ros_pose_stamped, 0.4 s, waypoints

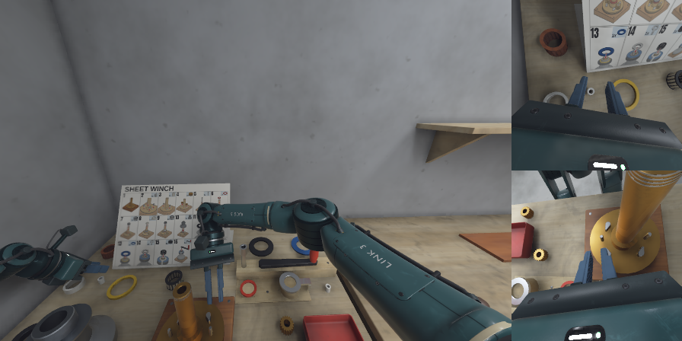R 437 -21 96, -64 5 -77, 8 100 0, 16. L 667 330 64, 51 -38 -77, -59 -81 2, 34. Base. Head -18 19. Camera 118 -28 542, 90 -28 -33, -30 -95 0
right_pose: {position: {x: 0.4371, y: -0.0208, z: 0.0958}, orientation: {x: -0.040, y: -0.939, z: -0.012, w: 0.342}}
right_gripper: {position: 0.0160}
left_pose: {position: {x: 0.6669, y: 0.3304, z: 0.0637}, orientation: {x: 0.896, y: -0.289, z: 0.318, w: 0.112}}
left_gripper: {position: 0.0338}
base: {forward: 0.0000, left: 0.0000, turn_left: 0.000}
head: {pan: -0.306, tilt: 0.340}

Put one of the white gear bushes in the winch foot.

right_pose: {position: {x: 0.4350, y: -0.0405, z: 0.1046}, orientation: {x: -0.170, y: -0.923, z: -0.064, w: 0.339}}
left_pose: {position: {x: 0.6701, y: 0.3337, z: 0.0498}, orientation: {x: 0.897, y: -0.277, z: 0.327, w: 0.109}}
base: {forward: 0.0002, left: 0.0002, turn_left: 0.000}
